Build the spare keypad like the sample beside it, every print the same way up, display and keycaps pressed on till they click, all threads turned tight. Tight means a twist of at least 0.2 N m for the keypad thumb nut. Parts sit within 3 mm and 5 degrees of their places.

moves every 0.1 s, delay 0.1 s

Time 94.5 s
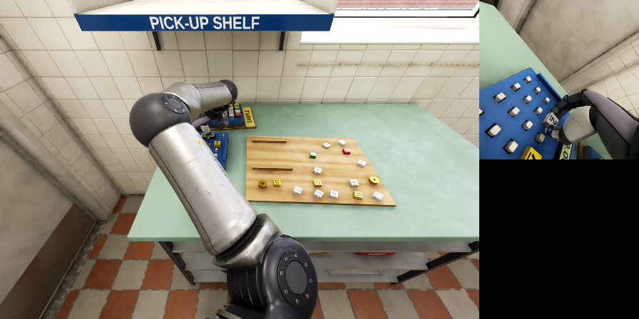C545 R463604378500600500400500502021t512522604i520555605m505555605r492535546e467541312 E433545

R500497499i500506500m500506500r500499504
R500494499r500498505
R500491499r500498505
R500488499t500499500r500500505e499499499
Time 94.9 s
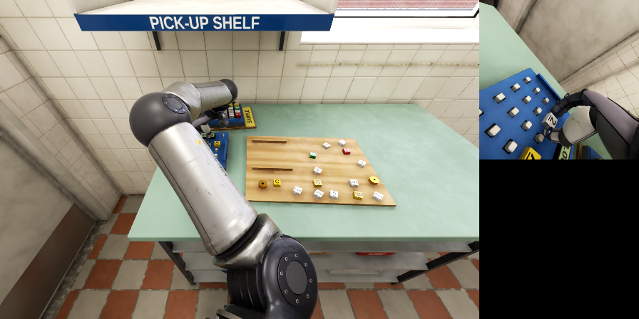C545 R463603378500600500400500502029t512519604i520560605m505560605r492534551e467541312 E433545

R500486499
R500489499
Rr500500501
Rr500500501
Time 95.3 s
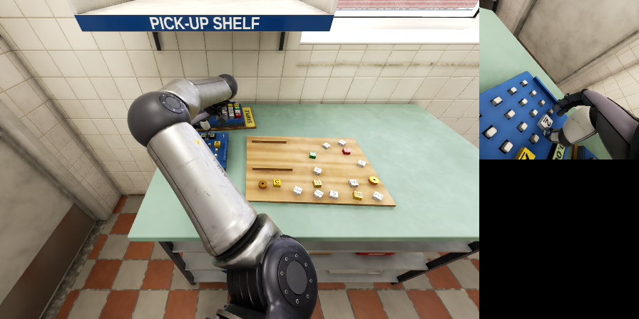C545 R463600378500600500400500502030t512518604i520561605m505561605r492534555e467540312 E433545

hold
hold
R510500499500498498500
R519502499500497496500
R519505499
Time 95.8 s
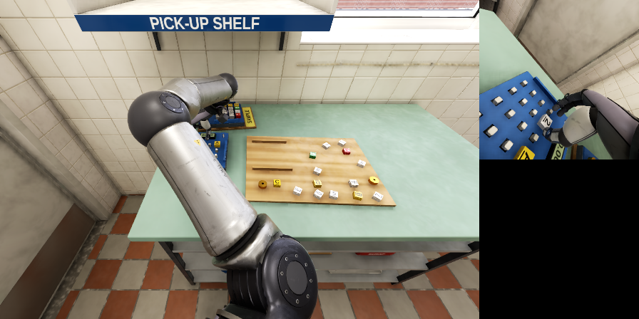C545 R464600378501600500400501502030t512518604i520561605m505561605r492534555e467540312 E433545

R513509499500499497500
R505512499
R502514498
R500515499
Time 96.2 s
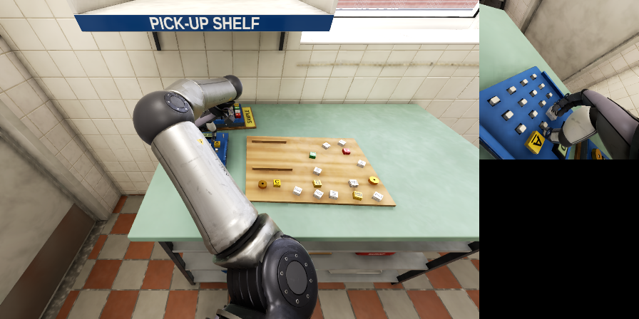C545 R468602379504600500400504500030t512518604i520560605m505560605r492534555e468540313 E433545

R501518499
R502518500m501502501e497510504
R502517500i500503501m501503502
Ri500503502
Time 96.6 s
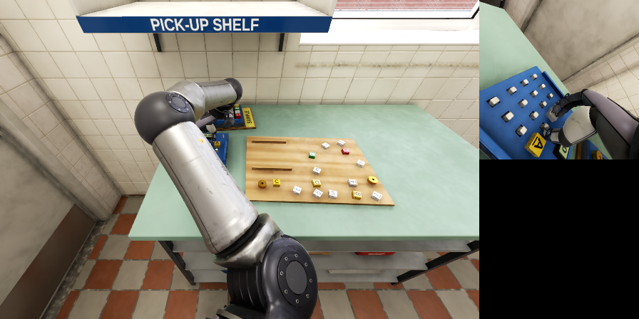C545 R467603379502600501400502500028t512518604i520559604m505559603r492534555e468541315 E433545

Ri500504502m501505503
hold
Ri501505502m501506503
R502515501
R502509501i502506503m501507504
R502503501
